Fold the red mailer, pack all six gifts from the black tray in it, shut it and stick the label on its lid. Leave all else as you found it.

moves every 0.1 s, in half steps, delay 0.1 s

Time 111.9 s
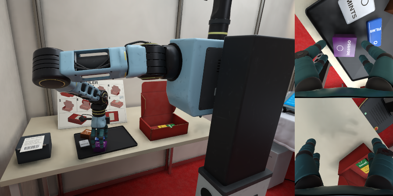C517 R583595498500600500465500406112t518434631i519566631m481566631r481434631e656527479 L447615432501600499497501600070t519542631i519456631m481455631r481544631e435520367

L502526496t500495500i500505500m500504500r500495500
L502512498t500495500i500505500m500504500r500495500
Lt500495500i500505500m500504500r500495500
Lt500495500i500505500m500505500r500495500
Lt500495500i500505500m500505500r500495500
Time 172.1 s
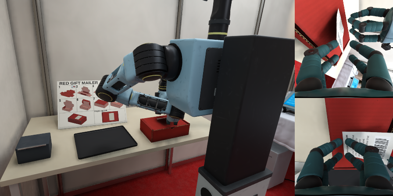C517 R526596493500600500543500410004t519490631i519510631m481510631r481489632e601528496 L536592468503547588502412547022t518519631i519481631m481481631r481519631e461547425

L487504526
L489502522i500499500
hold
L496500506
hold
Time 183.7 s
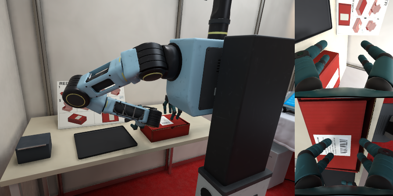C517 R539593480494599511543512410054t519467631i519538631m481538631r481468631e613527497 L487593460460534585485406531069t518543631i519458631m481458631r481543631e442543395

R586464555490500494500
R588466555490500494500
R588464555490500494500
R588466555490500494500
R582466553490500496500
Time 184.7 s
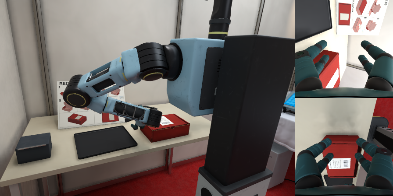C517 R565583497499600500543500410050t519467631i519534631m481534631r481467631e641519490 L487593461460534585485406531070t518543631i519457631m481457631r481543631e442543395

hold
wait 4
R498500498
hold
hold
hold
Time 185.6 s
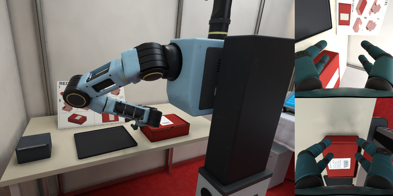C517 R565583497500600500543500410050t519467631i519534631m481534631r481467631e641518491 L487593461460534585485406531070t518543631i519457631m481457631r481543631e442543395

hold
hold
hold
hold
hold
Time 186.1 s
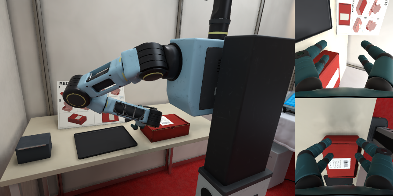C517 R565583497500600500543500410050t519467631i519534631m481534631r481467631e641518491 L487593461460534585485406531070t518543631i519457631m481457631r481543631e442543395

hold
hold
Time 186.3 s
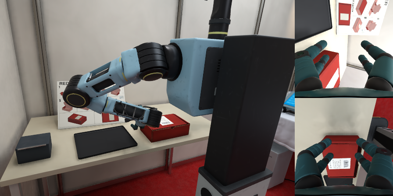C517 R565583497500600500543500410050t519467631i519534631m481534631r481467631e641518491 L487593461460534585485406531070t518543631i519457631m481457631r481543631e442543395

hold
hold
hold
hold
hold
hold
hold
hold
hold
hold
hold
hold
hold
hold
hold
hold
hold
hold
hold
hold
hold
hold
hold
hold
hold
hold
hold
hold
L500498496
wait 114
done
